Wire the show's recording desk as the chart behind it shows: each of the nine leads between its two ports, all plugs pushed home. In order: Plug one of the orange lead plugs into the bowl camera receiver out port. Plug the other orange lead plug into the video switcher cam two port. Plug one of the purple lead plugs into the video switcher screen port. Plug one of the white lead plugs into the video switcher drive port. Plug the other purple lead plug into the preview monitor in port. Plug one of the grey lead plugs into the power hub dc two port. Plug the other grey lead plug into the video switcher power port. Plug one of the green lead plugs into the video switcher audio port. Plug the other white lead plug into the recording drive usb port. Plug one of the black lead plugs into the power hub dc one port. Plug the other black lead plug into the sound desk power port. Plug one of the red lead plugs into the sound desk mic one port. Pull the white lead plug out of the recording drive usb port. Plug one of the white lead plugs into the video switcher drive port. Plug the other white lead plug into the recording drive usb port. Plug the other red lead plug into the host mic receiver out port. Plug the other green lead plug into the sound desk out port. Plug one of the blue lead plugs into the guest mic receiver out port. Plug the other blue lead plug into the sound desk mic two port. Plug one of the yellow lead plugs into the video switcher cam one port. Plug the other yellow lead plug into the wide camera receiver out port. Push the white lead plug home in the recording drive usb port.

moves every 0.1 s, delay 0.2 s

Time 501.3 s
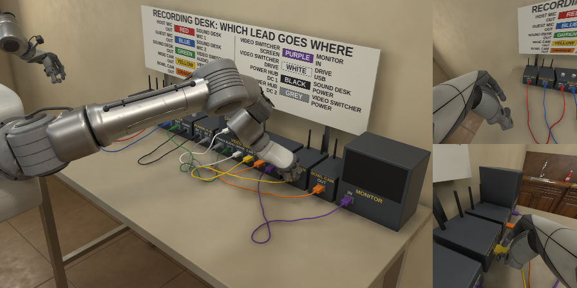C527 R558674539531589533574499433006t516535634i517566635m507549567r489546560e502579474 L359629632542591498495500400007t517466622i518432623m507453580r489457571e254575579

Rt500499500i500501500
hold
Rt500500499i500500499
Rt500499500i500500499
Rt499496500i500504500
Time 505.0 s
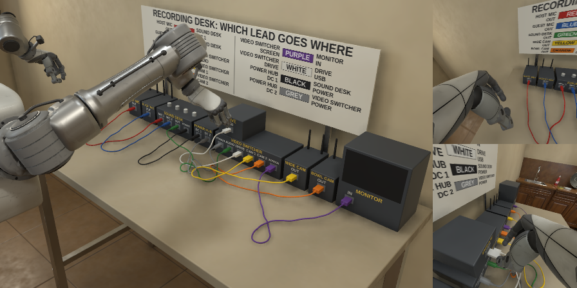C527 R506650583529591530573500431014t515529634i517572635m507547580r489544571e478569508 L359629632542591498495500400007t517466622i518432623m507453580r489457571e254576579

R500500499
hold
hold
Rt501502500i500498500
Rt501507499i501495499m500500499r500500499
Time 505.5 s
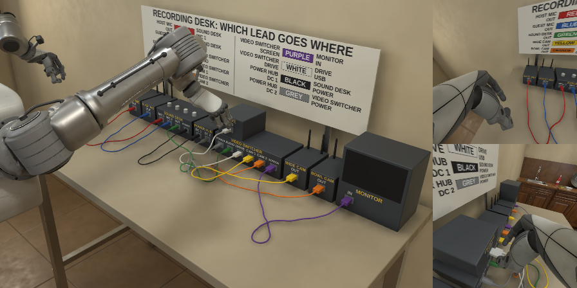C527 R506650584529591531573500432014t515529634i517572635m507547580r489544571e478570508 L359629632542591498495500400007t517466622i518432623m507453580r489457571e254576579

Rt500502500i499500500m500499500r500499500
Rt500503500i500498500m500499500r500499500
Rt501509498i501491498m500500498r500500498
Rt500501500i499500500m500501500r500501500
Rt499496501i499503501
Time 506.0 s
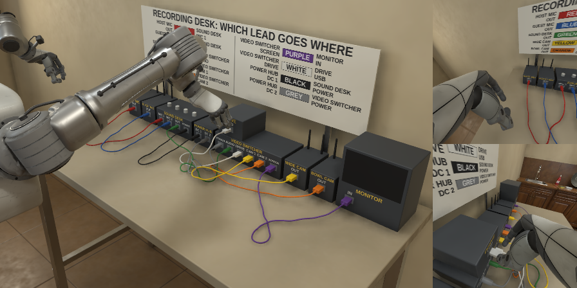C527 R506650584529591531573500432008t516533634i517569635m507546580r489543571e478570508 L359629632542591498495500400007t517466622i518432623m507453580r489457571e254576579

Rt499493501
hold
R501502499t500499500
R503507501
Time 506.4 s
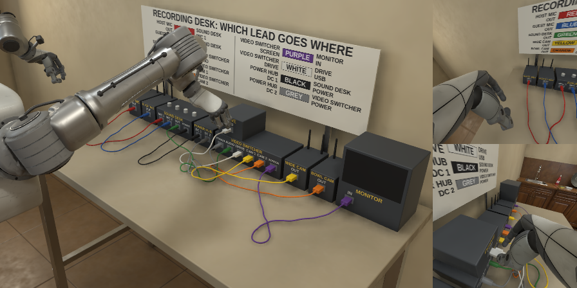C527 R506650584529591531573500432010t515532634i516570636m507548580r489544571e478570508 L359629632542591498495500400007t517466622i518432623m507453580r489457571e254576579

R503510502
R503510502
R503508501
R502506500
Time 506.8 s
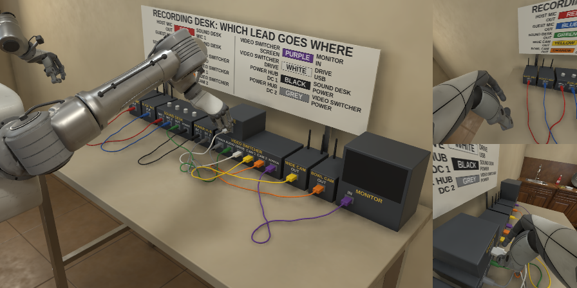C527 R507654585529591531573500432011t515531634i516570636m507548580r489544571e478573510 L359629632542591498495500400007t517466622i518432623m507453580r489457571e254576579

R501504499
R501502499
R501501499
hold
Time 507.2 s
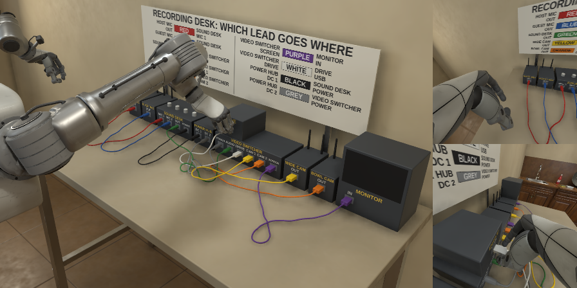C527 R508656585529591531573500432011t515531634i516570636m507548580r489544571e478575510 L359629632542591498495500400007t517466622i518432623m507453580r489457571e254576579

hold
hold
Rt501504500i501496500
Rt501506500i501494500
hold
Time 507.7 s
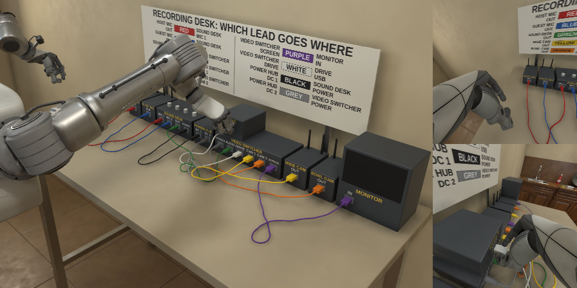C527 R508657585529591531573500432010t515532634i517569636m507548580r489544571e478575510 L359629632542591498495500400007t517466622i518432623m507453580r489457571e254576579

Rt500501500i500494500
Rt501507498i501493498
Rt502519494i503482493m500500497r500500497
Rt503530488i505473487
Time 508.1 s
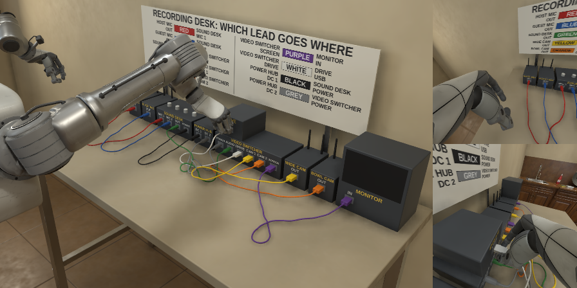C527 R508657585529591531573500432005t516535635i517564636m507548580r489544571e478575510 L359629632542591498495500400007t517466622i518432623m507453580r489457571e254576579

Rt503531487i505471486m500500497r500500497
Rt503532487i505470486m500500497r500500497
Rt503531487m500500497r500500497
Rt503531487m500500497r500500497
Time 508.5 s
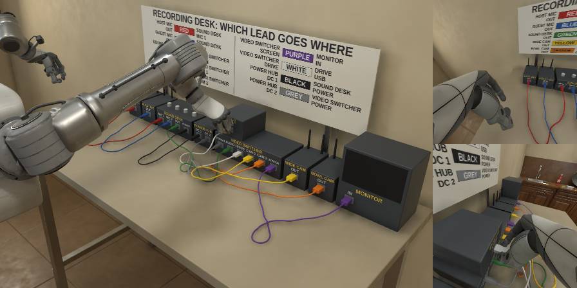C527 R508657585529591531573500432002t516537634i518564636m507548576r489544567e478575510 L359629632542591498495500400007t517466622i518432623m507453580r489457571e254576579

Rt503531486m500500497r500501497
Rt503531486i505470485m500500497r500501497
R501499500t503530487m500500497r500501497
R503499501t503530487m500500497
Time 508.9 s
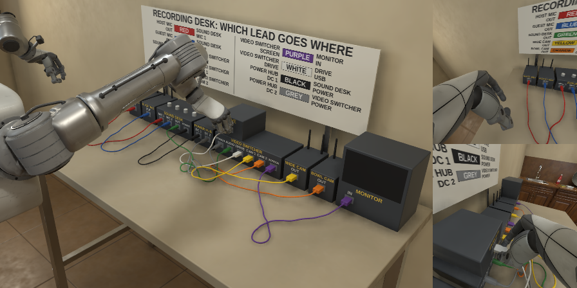C527 R508657585529591531573500432002t516537634i518564636m507548572r489545563e478575510 L359629632542591498495500400007t517466622i518432623m507453580r489457571e254576579

R504499501t503530487m500500497r500501498
R505499502t503530487m500500497
Rt503531487m500501498r500501499
Rt503531487i506470486
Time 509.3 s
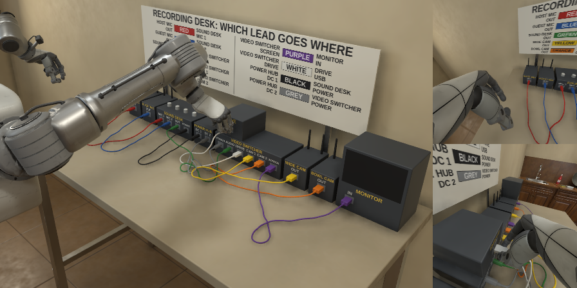C527 R508656586529591531573500432002t516537634i517563635m507548569r489546561e478575511 L359629632542591498495500400007t517466622i518432623m507453580r489457571e254576579

Rt503531487
R502499500t503531487
R501499499t503531487
Rt503531487
Rt503531487
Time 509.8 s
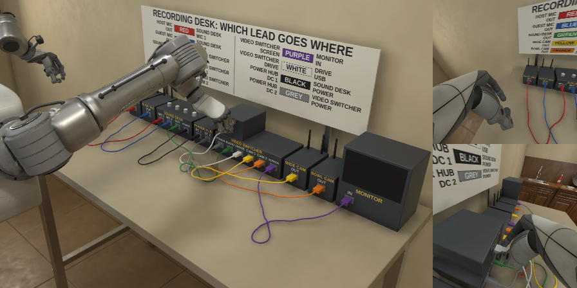C527 R509656586529591531573500432003t516537634i517564636m507549568r489546560e478575511 L359629632542591498495500400007t517466622i518432623m507453580r489457571e254575579

Rt503531487
Rt503531487
Rt501516495i503484494
Rt500501500i500499500
Rt500499500i500501500
hold
Rt500500499i500500499
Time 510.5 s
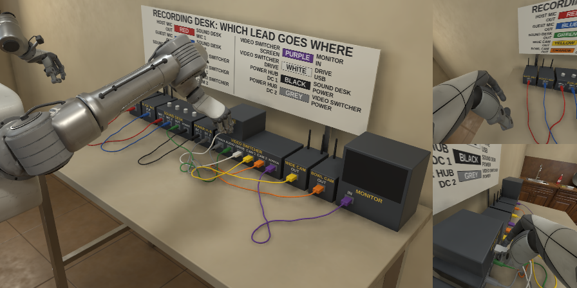C527 R509656586529591531573500432005t516536635i517565636m507549568r489546560e478575511 L359629632542591498495500400007t517466622i518432623m507453580r489457571e254576579

Ri500501500
Rt499496500i499504500m500500501r500500501
R500499498t499492500i499508500m500501504r500498505
Rt499494500i500506500m500498507r500499506
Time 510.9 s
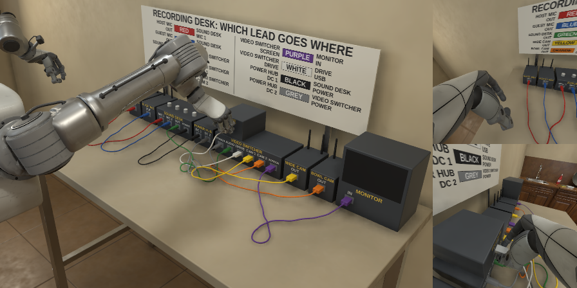C527 R509657586529591531573500432008t516534634i517567636m507549568r489546560e478575511 L359629632542591498495500400007t517466622i518432623m507453580r489457571e254576579

Rm500498508r500499506
Rm500499506r500499506
Rt500501500i500499500
Rm499500502r500499503
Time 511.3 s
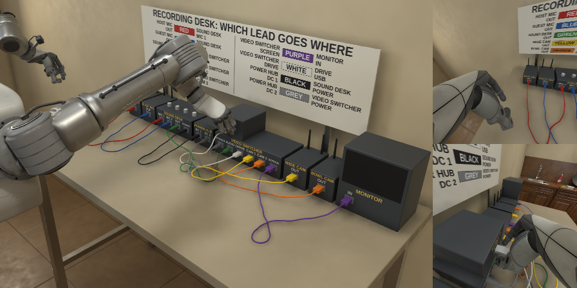C527 R509657586529591531573500432016t515528634i517573636m507547577r489544568e478575511 L359629632542591498495500400007t517466622i518432623m507453580r489457571e254576579

Rm499500502
hold
Rm500500502
R499499498
hold
R499495497
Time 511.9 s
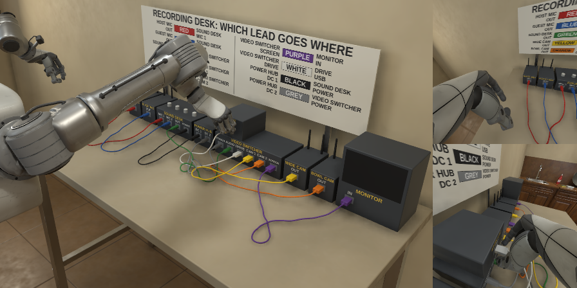C527 R509657586529591531573500432015t515529634i517573636m507547580r489543571e478575511 L359629632542591498495500400007t517466622i518432623m507453580r489457571e254576579

R497487494
R492478488
R486472480
R487474468500498501500e507470477
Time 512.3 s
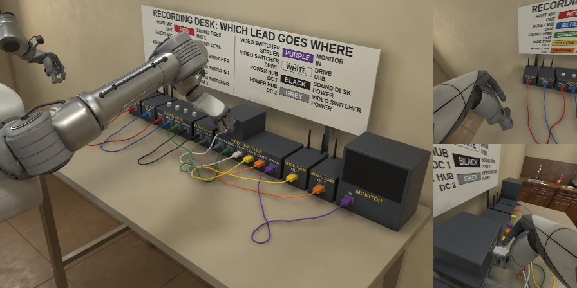C527 R507652584529590531573500432015t515529634i517573636m507547580r489543571e478571508 L359629632542591498495500400007t517466622i518432623m507453580r489457571e254576579

R494480455500495501500
R501485446499492500500
R504488442499490500500
R505490441499490501500
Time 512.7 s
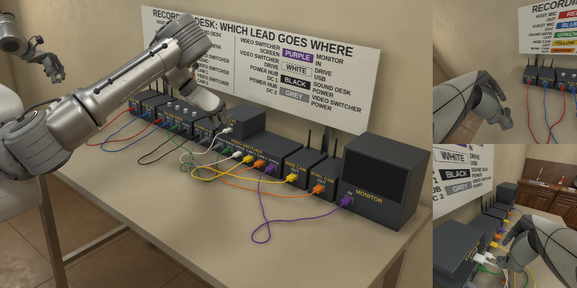C527 R504643568527590533578500437015t515529634i517573636m507547580r489543571e484558494 L359629632542591498495500400007t517466622i518432623m507453580r489457571e254576579

R506491440499490501500
R507490440499489501500
R509490440499487500500
R511490441499486500500e510492426
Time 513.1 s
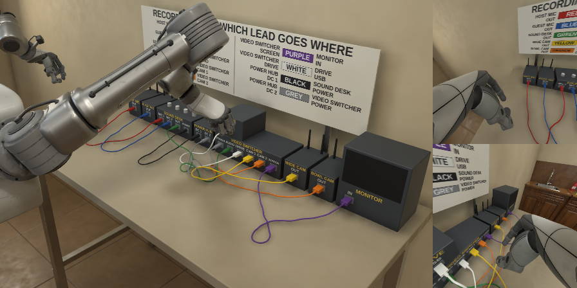C527 R506639544521590537587500450015t515529634i517573636m507547580r489543571e492550468 L359629632542591498495500400007t517466622i518432623m507453580r489457571e254576579

R512490442500485501500e505497420
R513490442500485501500
R514490442499484500500
R514490443499483500500
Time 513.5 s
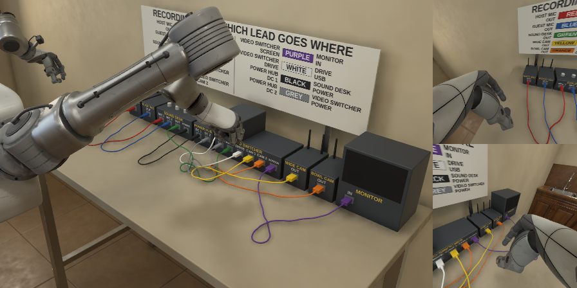C527 R511635521513590541595500470015t515529634i517573636m507547580r489543571e494549434 L359629632542591498495500400007t517466622i518432623m507453580r489457571e254576579

R514490443500482500500
R514491446500483500500
R513491451500485500500
R510493461500488500500
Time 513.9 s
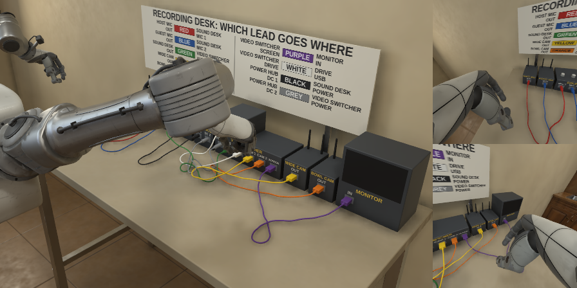C527 R516631498503591542600500494015t515529634i517573636m507547580r489543571e487563394 L359629632542591498495500400007t517466622i518432623m507453580r489457571e254576579

R508494471500491500500
R506496479500493500500
R503497486500495500500
R502497490500497500500
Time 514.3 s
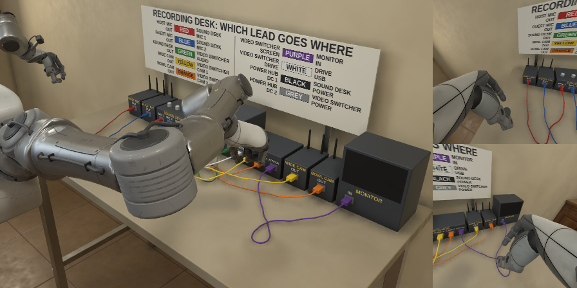C527 R520629485496591542600500509015t515529634i517573636m507547580r489543571e477577376 L359629632542591498495500400007t517466622i518432623m507453580r489457571e254575579

R501498493
R500499496
hold
hold
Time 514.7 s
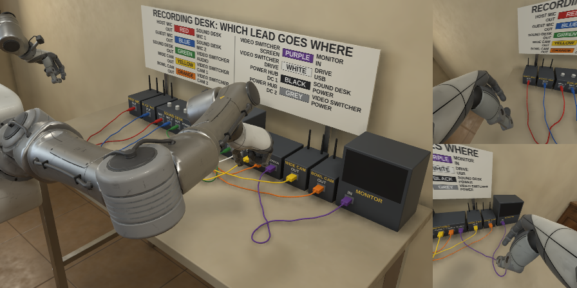C527 R521629482495591542599500512015t515529634i517573636m507547580r489543571e475580373 L359629632542591498495500400007t517466622i518432623m507453580r489457571e254575579

hold
hold
R498499500
hold
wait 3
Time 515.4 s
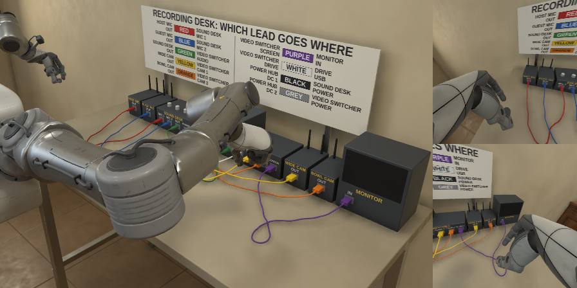C527 R520629482495591542599500511015t515529634i517573636m507547580r489543571e475579373 L359629632542591498495500400007t517466622i518432623m507453580r489457571e254575579

hold
hold
hold
hold
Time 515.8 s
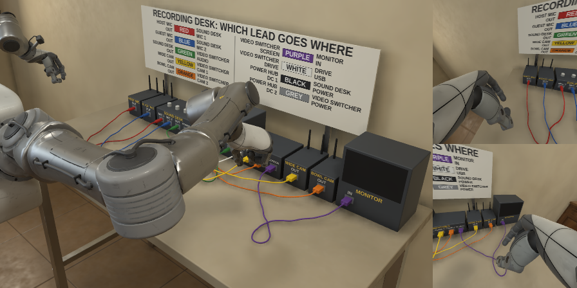C527 R520629482495591542599500511015t515529634i517573636m507547580r489543571e475579373 L359629632542591498495500400007t517466622i518432623m507453580r489457571e254575579

hold
hold
hold
hold
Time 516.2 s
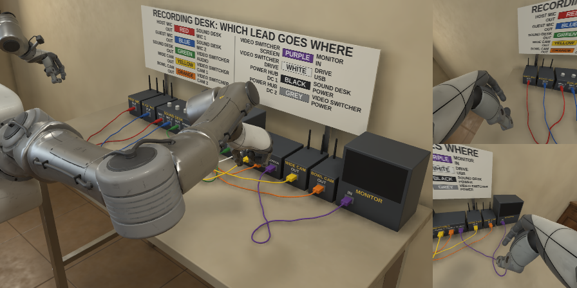C527 R520629482495591542599500511015t515529634i517573636m507547580r489543571e475579373 L359629632542591498495500400007t517466622i518432623m507453580r489457571e254575579

done
